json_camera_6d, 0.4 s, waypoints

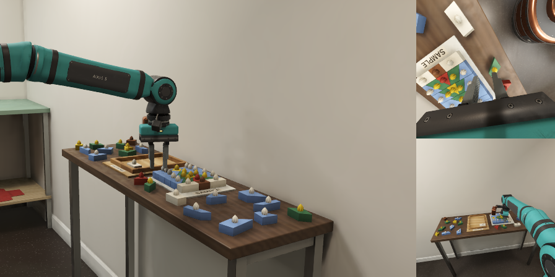R -150 78 1453, -3 98 19, -97 3 -26, 28. Camera 437, 3 -98 -19
{"arm": {"position": [-0.150, 0.078, 1.453], "rotation": [0.255, 0.195, -0.947, -0.967, 0.026, -0.255], "gripper": 0.028}}

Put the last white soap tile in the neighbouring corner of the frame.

{"arm": {"position": [-0.089, 0.112, 1.341], "rotation": [0.271, 0.186, -0.944, -0.962, 0.029, -0.270], "gripper": 0.028}}
